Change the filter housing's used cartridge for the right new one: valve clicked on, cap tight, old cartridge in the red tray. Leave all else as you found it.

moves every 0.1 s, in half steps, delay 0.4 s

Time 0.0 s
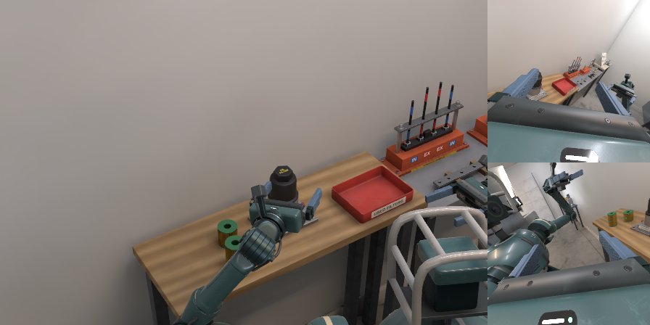C538 R608790572407506463464517592110e679847552 L520761561539508592592488462110e460821509

hold
R500496500 L500496500
R500488500e500488500 L500488500e500488500
R500476500e500476500 L500476500e500476500
R500466500e500466500 L500466500e500466500
R500456500e500458502 L500456500e500456502
R500450500e499452504 L500450500e500450502
R500452500e500454502 L500452500e500452500
R500458500e500458500 L500458500e500458500
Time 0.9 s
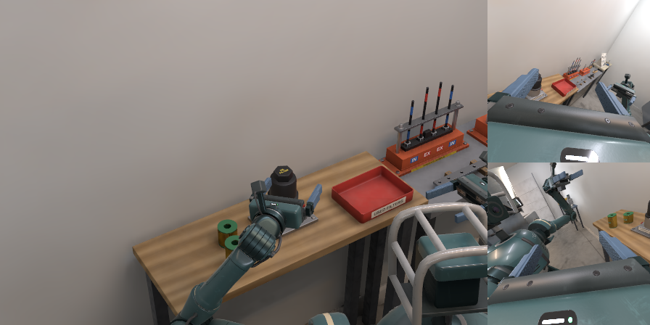C538 R608786572407506463464517592110e679844553 L520757561539507592592488462110e460818510

R500460500e500460500 L500460500e500460500
R500462500e500462498 L500462500e500462500
R500458500e500458500 L500458500e500458500
R500460500e500460500 L500458500e500458500
R500464500e500462498 L500462500e500462500
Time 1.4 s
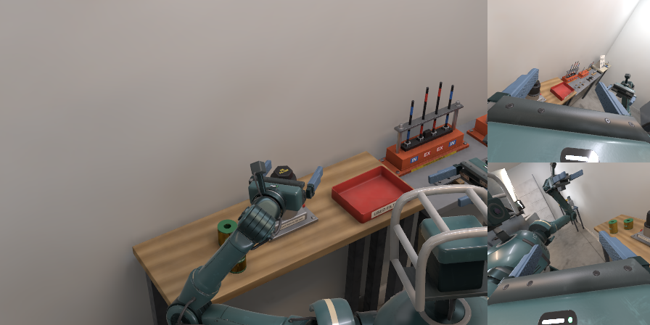C538 R608773572408506463464517592110e679832553 L519745561539507592592488462110e460806510

R500460500e500460500 L500460500e500460500
R500460500e500460500 L500460500e500460500
R500460500e500462500 L500462500e500462498
R500460500e500460500 L500460500e500460500
R500458500e500460500 L500458500e500458500
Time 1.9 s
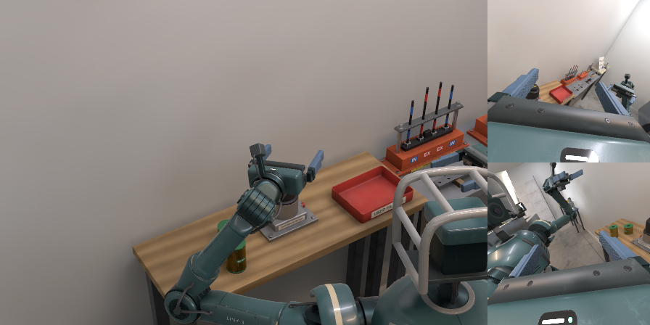C538 R608762572408506462464517592110e679821553 L519734561539508592592488462110e460795510

R500462500e500462498 L500462500e500462500
R500462500e500460498 L500462500e500462500
R500464500e501462496 L500464500e500464498
R500472500e501468494 L500472500e501472496
R500484500e501482496 L500484500
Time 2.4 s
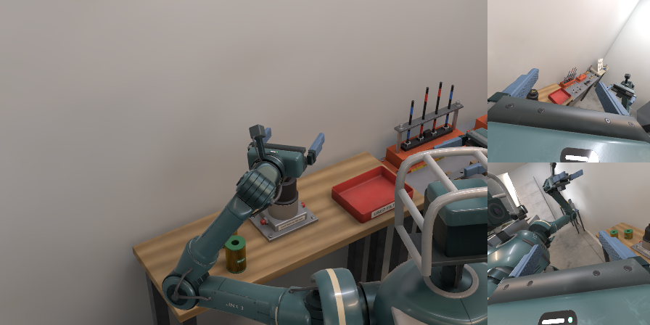C538 R608751572408506463464517592110e679810553 L520722561539508592592488462110e460784510

hold
hold
hold
hold
hold
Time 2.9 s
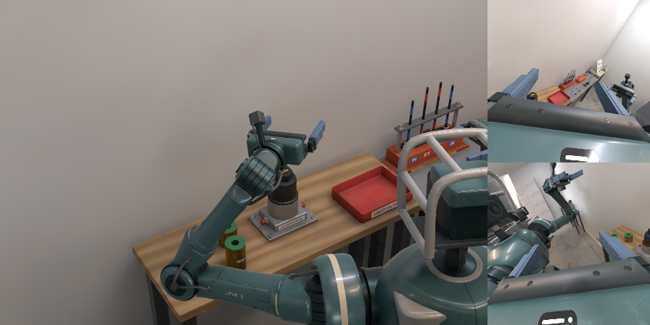C538 R608744571407506463464517592110e679801552 L520716560539508592592488462110e460776509

B502499502
B511497510
B524494522
B538491534
B549489544
B556488551
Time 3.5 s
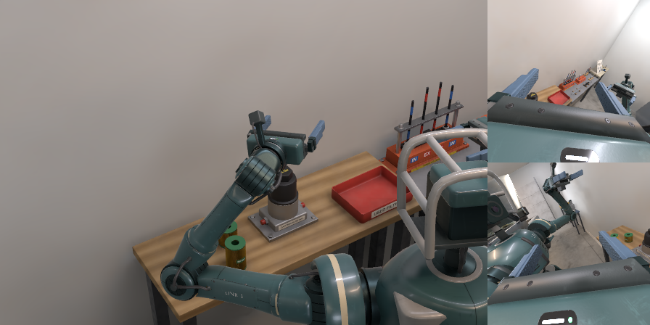C538 R608744572408506462464517592110e679801553 L519715561539507592592488462110e460776509

B559487554
B558487553
B552489548
B544491541
B533493531
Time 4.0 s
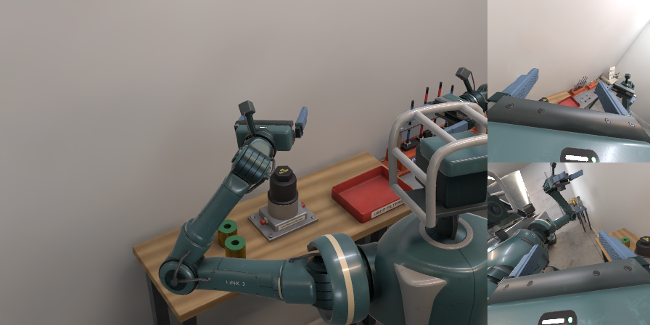C538 R595744598414506449450517585110e670801585 L509715574524507597597488477110e458776513

L501498496 B519495518
hold
hold
hold
hold
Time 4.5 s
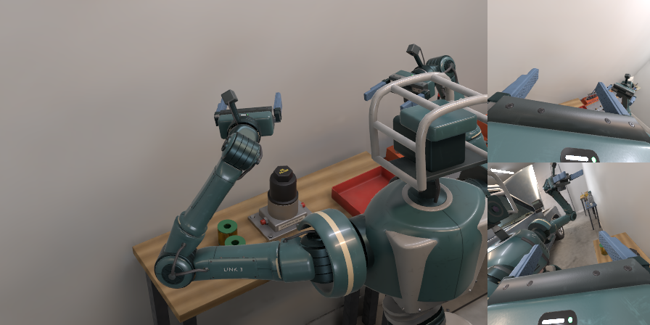C538 R577744623424506436438517576110e651801624 L496716585509508599599488492110e455776518

hold
hold
hold
hold
L507528519490502525460
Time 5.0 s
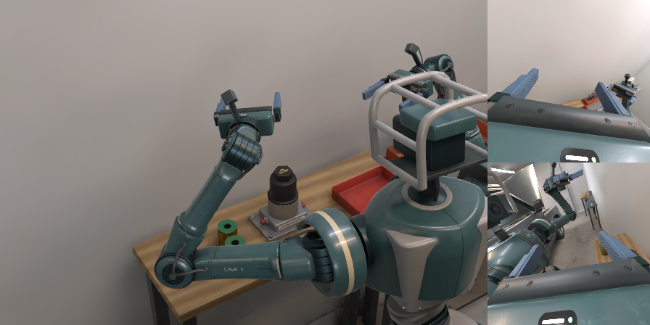C538 R577744623424506436437517576110e650801626 L496715585509508599599488492110e455776518

L512556537477506549500
L516572548471512562500
L516578549470516566500
L517580552470522566500
L517580552468526565500
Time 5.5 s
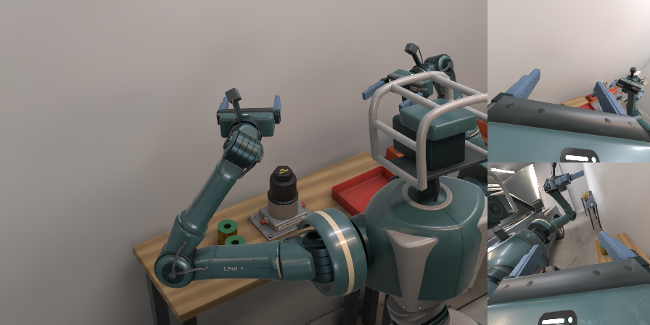C538 R577744623424506436437517576110e650801626 L497719588509514599600500491099e455775518

L518580550468530563500
L518578548469534561500
L516578548467538559500
L516578548468542557500
L516576548468546553500
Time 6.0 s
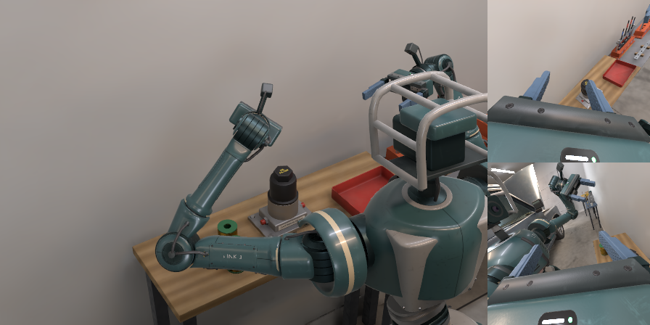C538 R577744623424506436437517576110e650801626 L501741601509547588579550465070e456772525

L516576546467548549500
L518576546468552545500e522490551
L516576546466554541500e522482547
L517574544467558537500
L517574544465560534500e529480552
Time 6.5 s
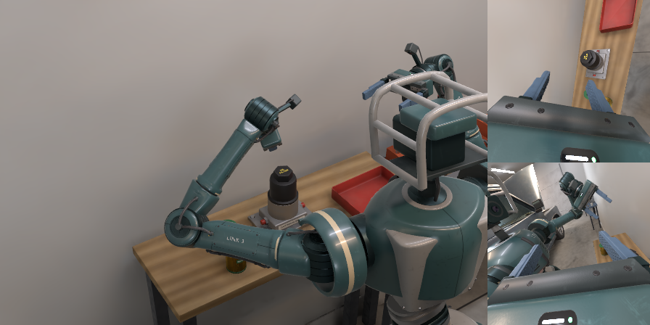C538 R577744623424506436437517576110e650801626 L506762614507575566525562426070e460770540

L516574546464562530500e535482555
L514570545465564524500e541488558
Re500500500 L517572544466566518500e547484557
Re500504500 L515570543467564516500e555486558
L512556537472554511500
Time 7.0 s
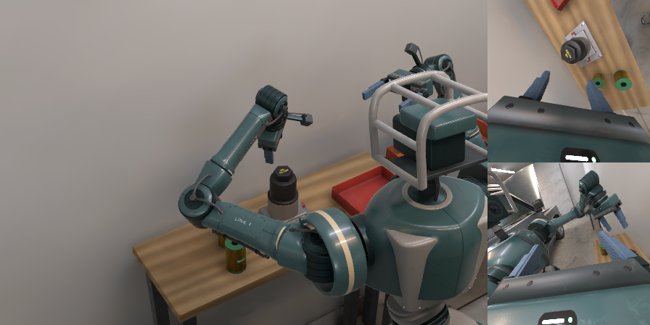C538 R577744623424506436437517576110e650801626 L510783626503594535463533414070e467767554

L512540526479540504500
L506522513487522502500
L501510506496510501500e509494506
Le500484500
hold
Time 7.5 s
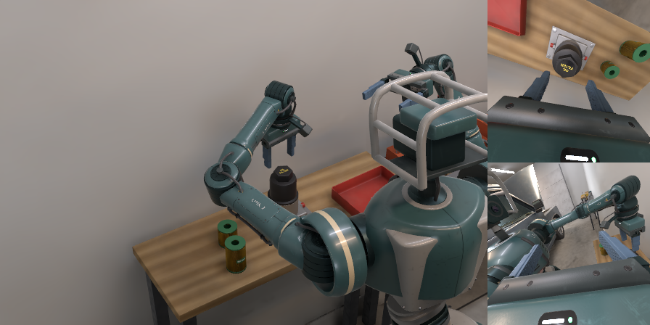C538 R577744623424506436438517576110e650801626 L514800637500600504418502442070e480764569

hold
hold
hold
L507526493500502500494
L513550486500504500500
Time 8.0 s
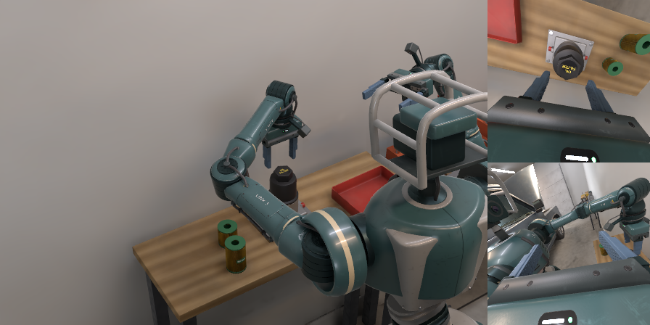C538 R577744623424506436437517576110e650801626 L515802638500600500414500449070e483762572

L510552490
L505536495500502500500
L502522498
hold
hold
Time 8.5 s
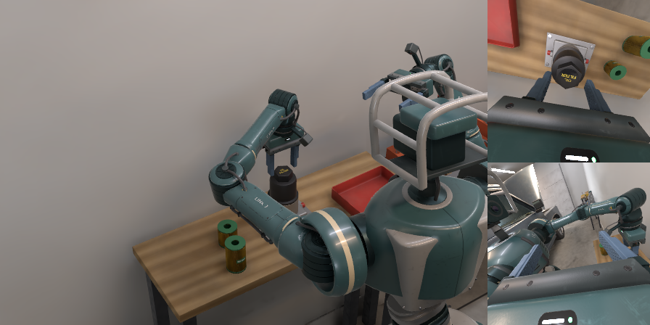C538 R577744623424506436437517576110e650801626 L516809637500600500413500450064e482765571

L500500500500500500460
L500500500500500500460
L500500500500500500460
L500500500500500500460
L500500500500500500490
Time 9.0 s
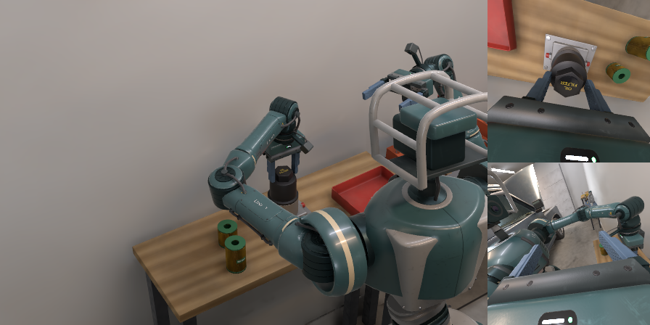C538 R577744623424506436437517576110e650801626 L517813636500600500413500451062e482767571

L500500500500500500490
L500500500500500500490
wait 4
L500500500500458500500
L500500500500414500500
L498500500500394500500
L498500500500392498500
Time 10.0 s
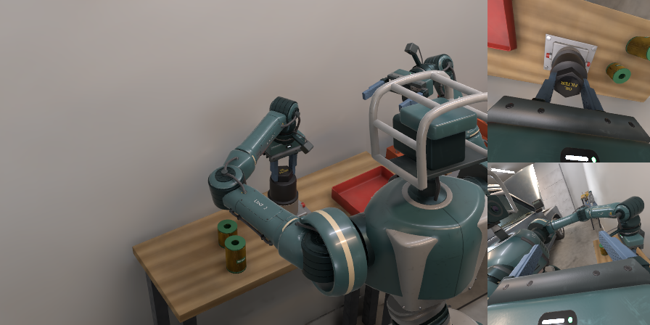C538 R577744623424506436437517576110e650801626 L517813636500600500413500451046e482768571

L498500500500390498500
L498500498502392498500
L498500498502392498500
L498500498502394500500
L498500498502394500500
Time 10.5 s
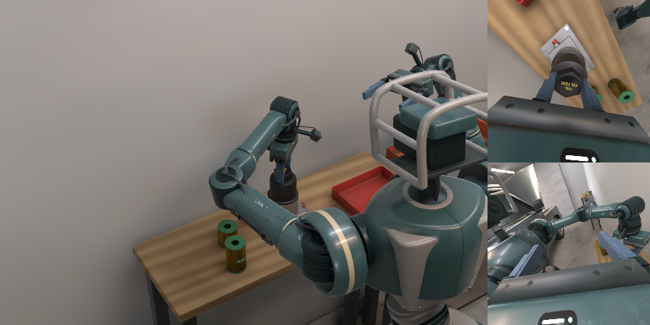C538 R577744623424506436437517576110e650801626 L517813637500600499474499403046e482768571

L499500496502392500500
L499500496502392500500
L499500496504394501500
L499500496504394501500
L501500496502392502500
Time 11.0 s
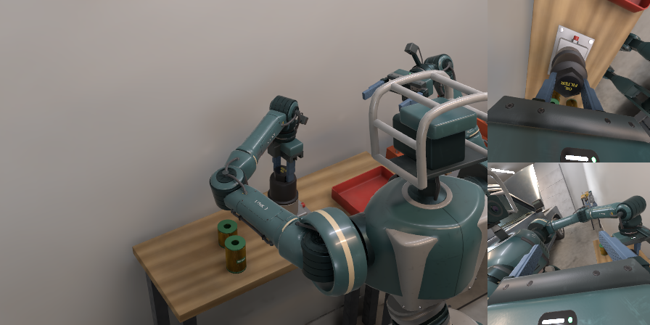C538 R577744623424506436437517576110e650801626 L517813637500600499567499426046e483769572

L501500494502394502500
L501500494502396502500
L503500494500394502500
L503500494500394500500
L503500494500394500500
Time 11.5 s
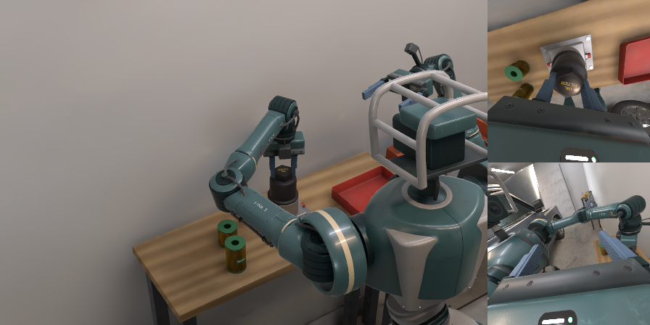C538 R577744623424506436437517576110e650801626 L517813637501600500599499517046e483770571

L503500496500394500500
L505500497500394500500
L505500497500394500500
L505500497500394500500
L504500499500398500500
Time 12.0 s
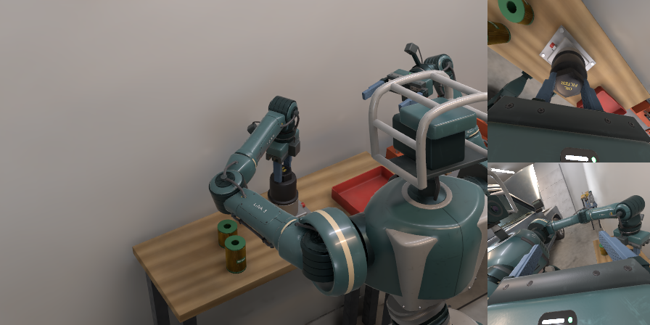C538 R577744623424506436437517576110e650801626 L516813637500600500540500592045e482771571

L504500499500416500500
L504500499500440500500
L504500499500464500500
L504500499500480500500
hold
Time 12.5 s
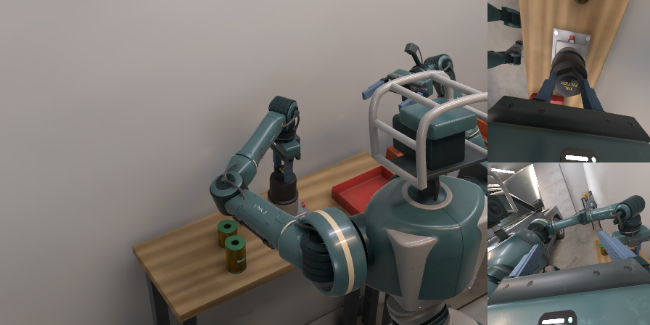C538 R577744623424506436437517576110e650801626 L516813637500600500448500585045e483773572

L504500501500498500500
hold
hold
L504500501502502500514
hold
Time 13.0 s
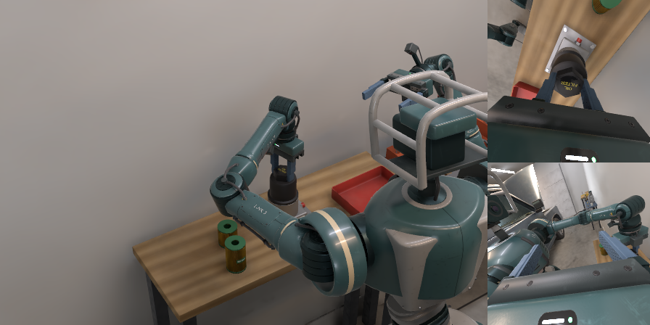C538 R577744623424506436437517576110e650801626 L516813636500600499428500569045e483773572

hold
L500500500500500500500
L500500500500522500500
L500500500498564500500
L500500500498596500500
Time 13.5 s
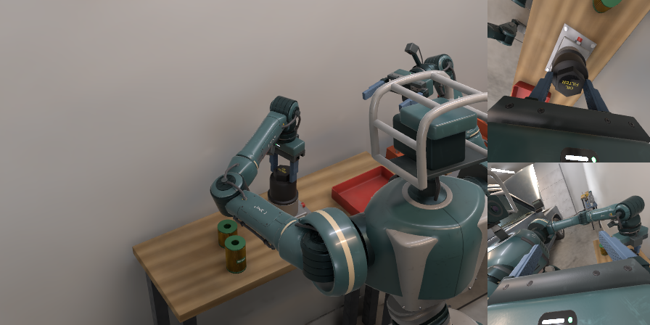C538 R577744623424506436437517576110e650801626 L517813637500600500428500570059e483774572

L500500500500608500500
L500500500500610500500
L500500500500612500500
L500500500500612500500
L498498500500612500500
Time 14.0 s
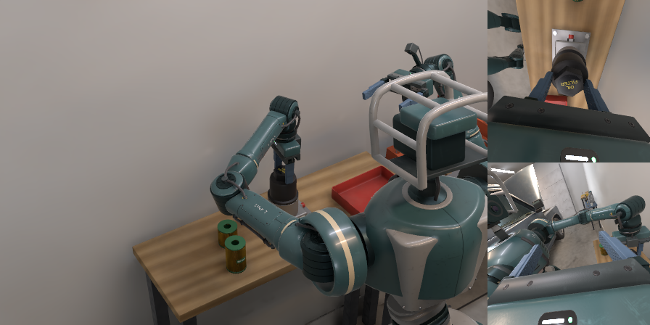C538 R577744623424506436437517576110e650801626 L517813637500600500471501596059e483773572

L500498500500612502500
L500500500500612502500
L500502500500614500500
L498500500500612500500
L500500500500612500500
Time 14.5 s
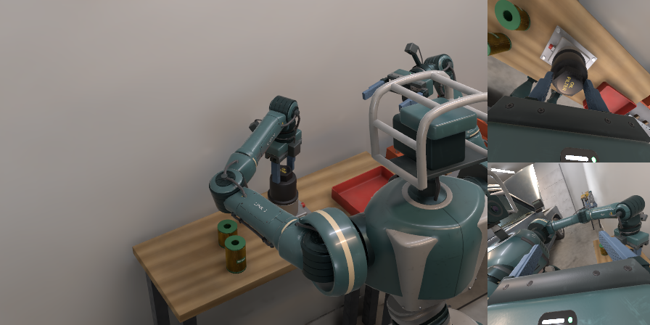C538 R577744623424506436437517576110e650801626 L517813637500600500568500573059e482771571

L500500500500614500500
L500500500500612500500
L500500500500612502500
L500500500498612502500
L500500500498612500500
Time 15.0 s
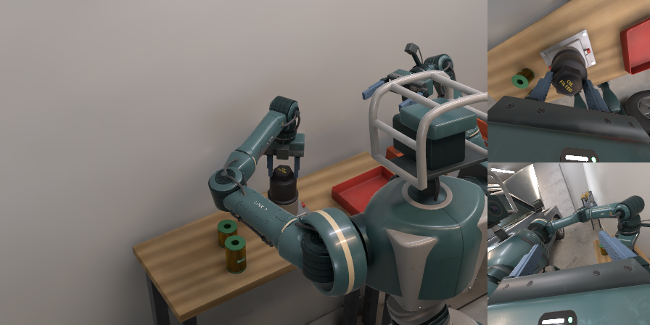C538 R577744623424506436437517576110e650801626 L517813636500600500597500477059e482769571

L500500500500612500500
L498500500500614500500
L500500500500612500500
L500500502500612500500
L500500502500612502500
